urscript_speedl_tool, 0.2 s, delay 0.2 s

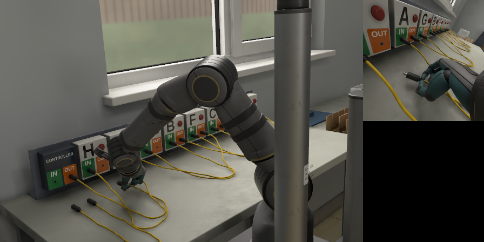R -178 476 1086, -36 89 28, 61 0 79, 0, tips 15 30 90, 17 43 91, 6 36 58. Base. Camera 487, -2 25 97, 100 6 0

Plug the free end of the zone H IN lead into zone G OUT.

speedl(in_tool([0.026, 0.193, -0.058, -0.08, -0.04, 0.22]), a=5)
rq_move(255)
set_thumb([0.000, 0.000, 0.000])
set_index([0.000, 0.000, 0.000])
set_middle([0.000, 0.000, 0.000])
set_base([0.000, 0.000, 0.00])
